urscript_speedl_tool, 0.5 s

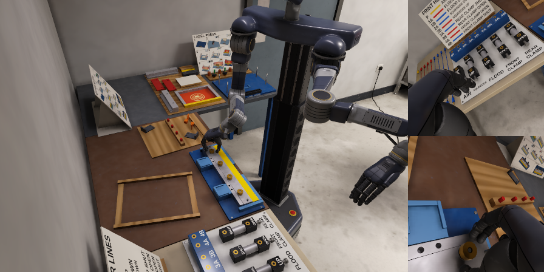R 29 958 1164, -2 100 2, -94 -2 35, 40, tips 16 17 124, 24 72 125, 6 73 126, -10 41 66, -21 40 59. L 530 740 677, 0 100 0, 91 0 42, 96, tips 15 12 123, 21 -106 124, 4 -106 125, -13 -107 122, -28 -104 102. Base. Camera 1014, -1 60 80, 100 1 0

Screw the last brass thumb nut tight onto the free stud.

speedl(in_tool([0.011, -0.004, -0.035, 0.03, 0.01, -0.09]), a=5) # right
rq_move(161) # right
set_thumb([0.000, 0.002, 0.000]) # right
set_index([0.000, -0.003, 0.000]) # right
set_middle([0.000, -0.006, -0.002]) # right
set_ring([0.000, 0.000, 0.000]) # right
set_little([0.000, -0.002, 0.002]) # right
speedl(in_tool([-0.001, 0.000, 0.000, 0.00, 0.00, 0.00]), a=5) # left
rq_move(0) # left
set_thumb([0.000, 0.000, 0.000]) # left
set_index([0.000, 0.000, 0.000]) # left
set_middle([0.000, 0.000, 0.000]) # left
set_ring([0.000, 0.000, 0.000]) # left
set_little([0.000, 0.000, 0.000]) # left
set_base([0.000, 0.000, -0.002])
